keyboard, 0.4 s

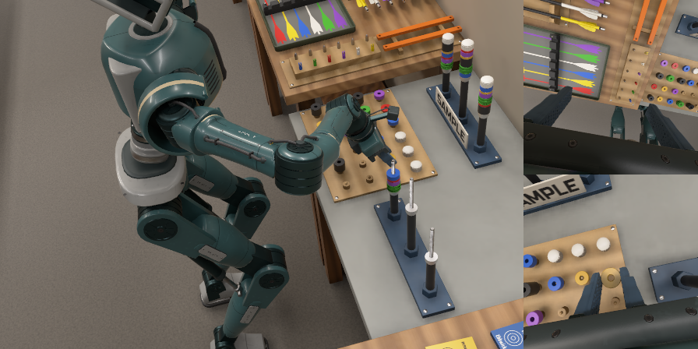R 120 1181 1148, 47 88 11, 20 2 -98, 28. L 27 873 1671, 0 100 0, 21 0 -98, 110. Base. Camera 2049, -11 72 69, 99 16 0

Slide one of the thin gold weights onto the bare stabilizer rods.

R> a31 r90 s49 x12
